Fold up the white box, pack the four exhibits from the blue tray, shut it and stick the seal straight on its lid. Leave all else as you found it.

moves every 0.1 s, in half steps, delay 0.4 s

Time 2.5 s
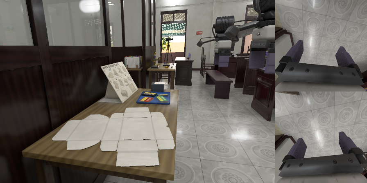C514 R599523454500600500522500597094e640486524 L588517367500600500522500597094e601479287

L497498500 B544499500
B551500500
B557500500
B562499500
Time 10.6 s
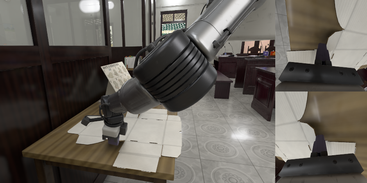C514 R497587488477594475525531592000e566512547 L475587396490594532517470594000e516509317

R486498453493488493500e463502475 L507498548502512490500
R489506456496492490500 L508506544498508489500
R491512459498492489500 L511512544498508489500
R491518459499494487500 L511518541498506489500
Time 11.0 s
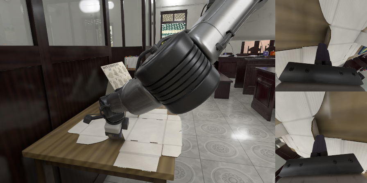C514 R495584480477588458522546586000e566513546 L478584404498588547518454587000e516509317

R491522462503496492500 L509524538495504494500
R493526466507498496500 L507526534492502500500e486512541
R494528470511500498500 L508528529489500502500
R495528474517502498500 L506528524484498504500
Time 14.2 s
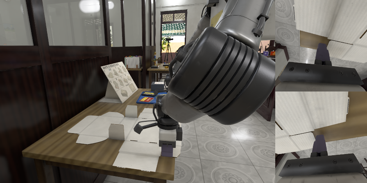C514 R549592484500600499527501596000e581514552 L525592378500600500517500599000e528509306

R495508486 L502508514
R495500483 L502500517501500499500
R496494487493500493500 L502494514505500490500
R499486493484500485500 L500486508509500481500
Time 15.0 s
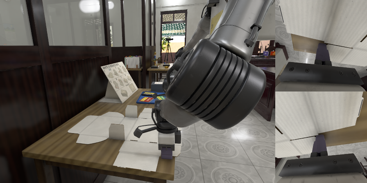C514 R547595481506600495527504596000e578516550 L525595382507600502517497598000e526511309

R496480481476486503500 L504480521521512494500
R495482480477488505500 L504480521523512495500
R494478470471494508500e501490507 L507478531530508494500
R491478459469500510500 L510478540531500495500
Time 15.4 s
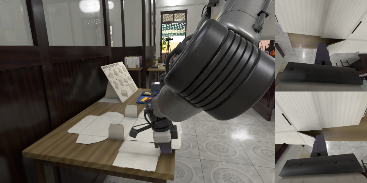C514 R546590479510596474522523595000e580511554 L525590384520596519521477595000e526506304

R492482456477508511500 L510482546524492499500e503504500
R493490452490514510500 L513490549513486505500e504516510
R490498452498512510500 L513500546505488509500
R490506454502508511500 L511506544504492510500
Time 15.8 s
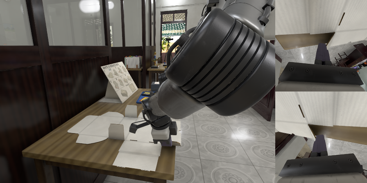C514 R544585473506590456516543589000e581509556 L526585390525590536524458587000e527504303

R492512456502506511500 L510512543504492513500
R491518459502506511500 L509518541502494511500
R493524463505504506500 L510522537498496507500
R494526467508502500500 L507526534493498504500
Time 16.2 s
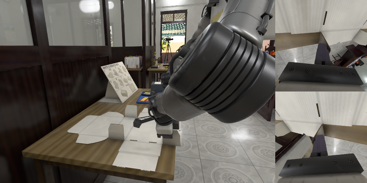C514 R542584463496588453519547586000e582515552 L528584400517588544519453586000e528510306

R492526471513500499500 L506528530487500504500
R494526473516500496500 L505528526484500504500
R495524480517500495500 L505524520481500504500
R498518489516500496500 L504518510481500504500
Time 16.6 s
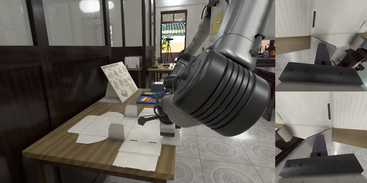C514 R541589455490590457520544587000e580522544 L530589409510590543519456587000e530518313

R499510496511500498500 L501510504
hold
L501504501
hold
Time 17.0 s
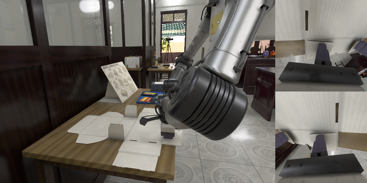C514 R540594450493594468521533592000e576527536 L531594413507595531521468592000e529524321

R501498504 L499498496
R510466531e507474537 L494466467e490470466
R522436564e520448569 L485434432500504500540
R543442581e545438581 L472438414499514501540
R565466581501498501540e564442574 L463460417497524506540
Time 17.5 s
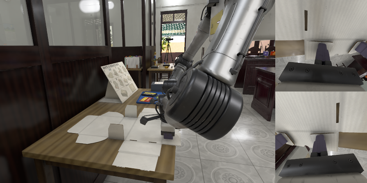C514 R540594450493595470521530593000e576528536 L531594413507595530521469593000e529524321

R575482556508482506500 L453470438494540508540
R569490521518464511500 L443474466493556510540
R551496488525454515500 L432476492494562511540
R539498466528450518500 L437478515494562511540
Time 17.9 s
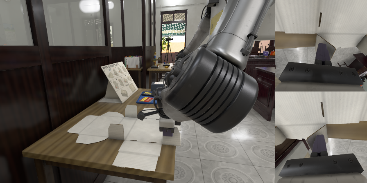C514 R546584464493595470521531593000e584516551 L527583398508595529528470591000e526509307

R526502454528448518500 L451482538491562511540
R512504448526450516500e448546439 L464484555491562511540
R498506445526450516500 L471488566493562512540
R489506444528450518500 L477494566493560512540
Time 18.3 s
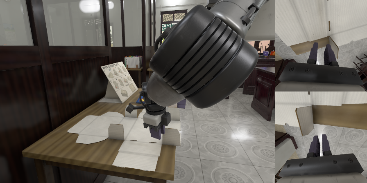C514 R560582467491598482492517598019e586518550 L514577393510597521564477573030e517502309

R486508444528450518500 L477500566493560512532e450498585
R482510446526450516500 L472504564493562512500
R475512447528450515500 L463512560493562512500
R472512447528450518500e435510421 L459526550494558511500
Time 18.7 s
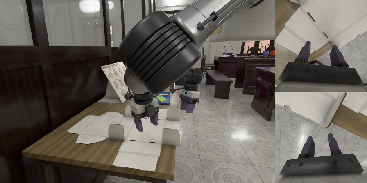C514 R562583455482598497454494589040e574528536 L506574405509599510592488537066e505502325

R472514447526450516500 L465560536496540507500
R469516449526450516500 L475590523498520504500
R465520448525454515500 L491586511
R464522446519464512500 L500560503500502500500
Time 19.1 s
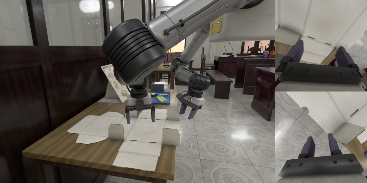C514 R557585444468594508427470562040e561532518 L500577418502600502600498492093e497502343

R474514464510480507500 L500536497
R491504487 L499522499
R501500501500498500500
hold
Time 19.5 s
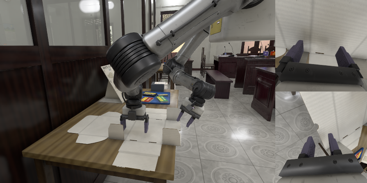C514 R550589432453588511416452526040e551532503 L495593423500600500597500477093e500509351

L504510499500498500500
hold
hold
hold
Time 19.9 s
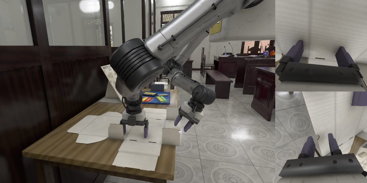C514 R547590429451586511416450519040e550532501 L495596423500600500597500477093e500510352

hold
hold
R504500502
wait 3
R494514503500500503500e495498494
R486528505501500507500
R480532505503500509500
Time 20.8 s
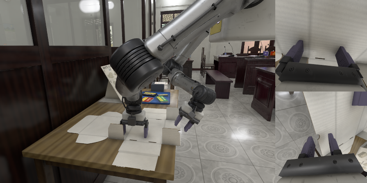C514 R548590429451586511416450519040e550532501 L495596423500600500597500477093e500510352

R484528504503500509500
R484508504503500509500
R486484505503500509500
R486464505
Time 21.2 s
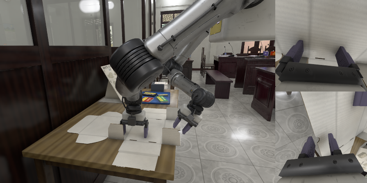C514 R545595430447584512418446519040e550532500 L495596423500600500597500477093e500510352

R483454505500500500490
R477454505497502494500
R473458506496502487481e472472520
R472470505493500484500
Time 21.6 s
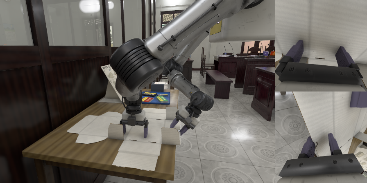C514 R542593430443581513421442518040e549531500 L494596423500600500597500478093e500510352

R472484505492500486500
R474492508489500485500
R476494506486500483494
R473498509483500470500
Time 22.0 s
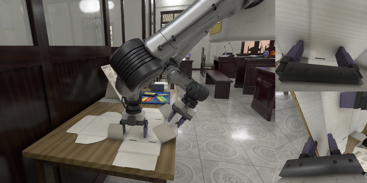C514 R538584431451586510416450519028e544526504 L494596423500600500597500478093e500510352

R470504509476496457495
R471510508473494451500 L507510499
R480512505475494452488
R490506501484498471500
